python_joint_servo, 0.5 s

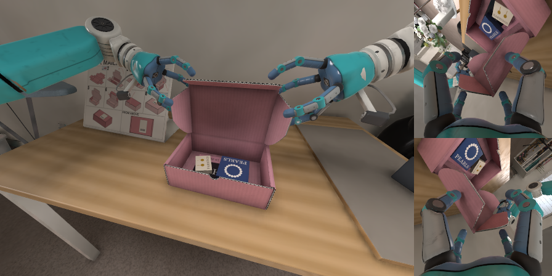R joints 100 56 -121 100 24 28 56, 475 -94 951, 6 85 -52, -3 52 86, 100, tips 0 -56 123, 57 0 123, 0 57 123, -56 0 123. L joints 45 38 -25 81 107 -82 -69, 496 138 950, -13 -85 -51, 13 49 -86, 100, tips 0 56 123, 56 0 123, 0 -57 123, -56 0 123. Torso joints 433. Base. Head 10 33. Camera 165 15 1045, 82 14 -55, 17 -99 0
right.servo_j([1.745, 0.982, -2.118, 1.753, 0.412, 0.495, 0.984])
right.gripper.move(0.100)
right.move_thumb(0.000, -0.056, 0.123)
right.move_index(0.057, 0.000, 0.123)
right.move_middle(0.000, 0.057, 0.123)
right.move_ring(-0.056, 0.000, 0.123)
left.servo_j([0.783, 0.662, -0.443, 1.420, 1.861, -1.440, -1.207])
left.gripper.move(0.100)
left.move_thumb(0.000, 0.056, 0.123)
left.move_index(0.056, 0.000, 0.123)
left.move_middle(0.000, -0.057, 0.123)
left.move_ring(-0.056, 0.000, 0.123)
torso.move(0.433)
base.move(0.000, 0.000, 0.000)
head.move(0.173, 0.581)

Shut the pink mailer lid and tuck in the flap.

right.servo_j([1.632, 0.970, -2.024, 1.734, 0.459, 0.541, 0.936])
right.gripper.move(0.086)
right.move_thumb(0.000, -0.053, 0.123)
right.move_index(0.052, 0.000, 0.123)
right.move_middle(0.000, 0.052, 0.123)
right.move_ring(-0.053, 0.000, 0.123)
left.servo_j([0.741, 0.617, -0.428, 1.416, 1.914, -1.433, -1.208])
left.gripper.move(0.085)
left.move_thumb(0.000, 0.053, 0.123)
left.move_index(0.052, 0.000, 0.123)
left.move_middle(0.000, -0.052, 0.123)
left.move_ring(-0.054, 0.000, 0.123)
